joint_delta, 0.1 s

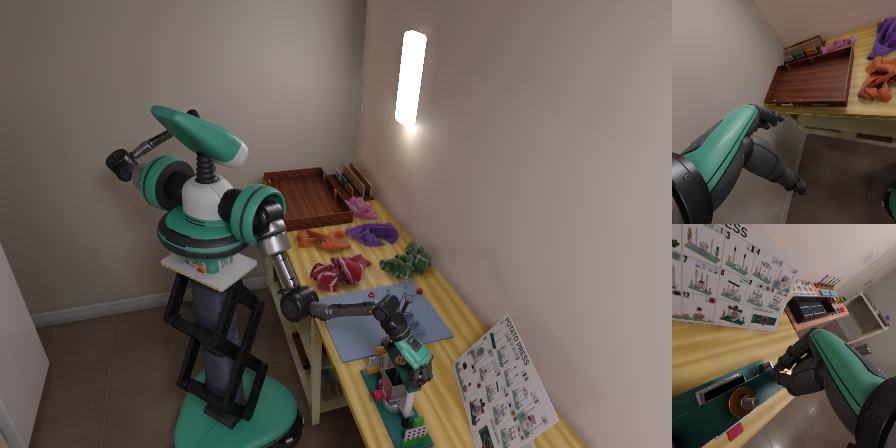R joints -15 32 102 87 11 -84 0, -78 -801 1042, -1 0 -100, -8 -100 0, 4, tips 13 37 124, 22 49 125, 4 63 125, -12 63 122, -28 53 110. L joints 32 81 -1 129 78 -89 38, 394 315 1250, 0 0 -100, -100 0 0, 96, tips 15 12 123, 21 -106 124, 4 -106 125, -13 -107 122, -28 -104 102. Torso joints 387. Base. Camera -960 -1010 2044, 75 41 -52, 50 -86 4

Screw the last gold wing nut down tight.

R495501506492518504477496t507513495i500497499m500497499r500496499l500500500 L507498494501499498501500 B500500500
